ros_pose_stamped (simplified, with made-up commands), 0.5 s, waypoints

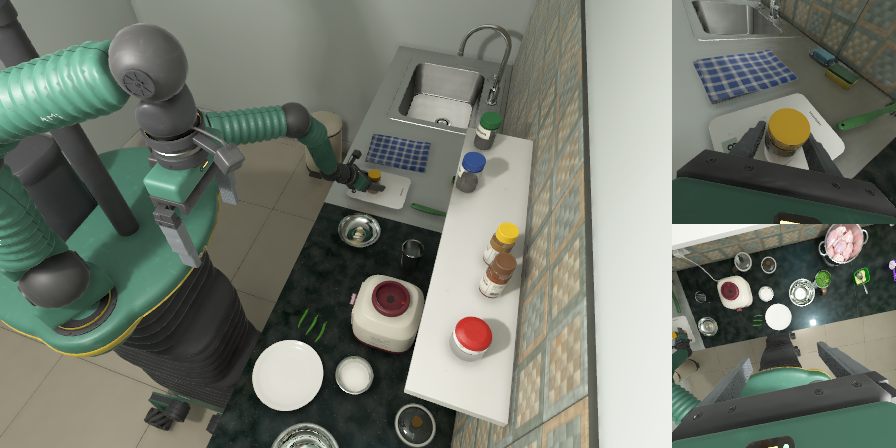R 379 -110 729, 0 0 -100, 0 -100 0, 110. L 476 685 57, 50 58 -64, 76 -65 0, 62. Camera 671 -418 1221, -19 59 -79, 95 30 0
right_pose: {position: {x: 0.3793, y: -0.1103, z: 0.7288}, orientation: {x: 1.000, y: 0.000, z: -0.001, w: 0.000}}
right_gripper: {position: 0.1100}
left_pose: {position: {x: 0.4759, y: 0.6853, z: 0.0569}, orientation: {x: -0.822, y: -0.380, z: -0.384, w: 0.176}}
left_gripper: {position: 0.0623}

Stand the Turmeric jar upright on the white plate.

right_pose: {position: {x: 0.3793, y: -0.1108, z: 0.7287}, orientation: {x: 1.000, y: 0.000, z: 0.000, w: 0.000}}
left_pose: {position: {x: 0.4756, y: 0.6854, z: 0.0568}, orientation: {x: -0.824, y: -0.378, z: -0.383, w: 0.176}}
left_gripper: {position: 0.0223}
